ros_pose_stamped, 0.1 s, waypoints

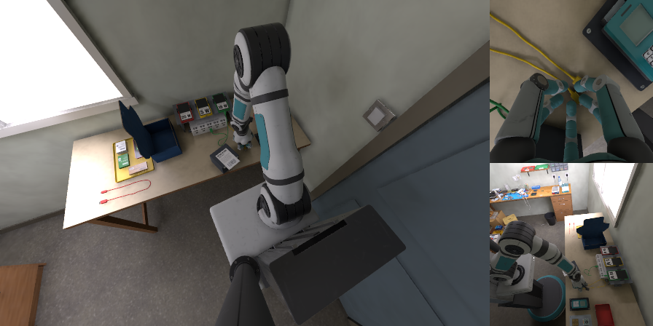R 502 -89 881, 14 -16 -98, -94 29 -18, 27, tips 0 -22 144, 20 -7 144, 13 17 144, -12 17 144, -21 -7 144. Base. Camera 0 158 1692, 42 -21 -89, -44 -90 0
pose: {position: {x: 0.5025, y: -0.0887, z: 0.8809}, orientation: {x: -0.585, y: 0.804, z: -0.107, w: 0.008}}
gripper: {position: 0.0270}
thumb: {thumb_x: 0.0000, thumb_y: -0.0223, thumb_z: 0.1442}
index: {index_x: 0.0205, index_y: -0.0068, index_z: 0.1439}
middle: {middle_x: 0.0127, middle_y: 0.0174, middle_z: 0.1440}
ring: {ring_x: -0.0122, ring_y: 0.0167, ring_z: 0.1441}
little: {little_x: -0.0207, little_y: -0.0068, little_z: 0.1438}
base: {forward: 0.0000, left: 0.0000, turn_left: 0.000}

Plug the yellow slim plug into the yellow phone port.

pose: {position: {x: 0.5011, y: -0.0888, z: 0.8762}, orientation: {x: -0.587, y: 0.803, z: -0.104, w: 0.009}}
gripper: {position: 0.0362}
thumb: {thumb_x: 0.0000, thumb_y: -0.0271, thumb_z: 0.1470}
index: {index_x: 0.0259, index_y: -0.0083, index_z: 0.1466}
middle: {middle_x: 0.0162, middle_y: 0.0223, middle_z: 0.1467}
ring: {ring_x: -0.0159, ring_y: 0.0218, ring_z: 0.1469}
little: {little_x: -0.0262, little_y: -0.0083, little_z: 0.1465}
base: {forward: 0.0000, left: 0.0006, turn_left: 0.000}
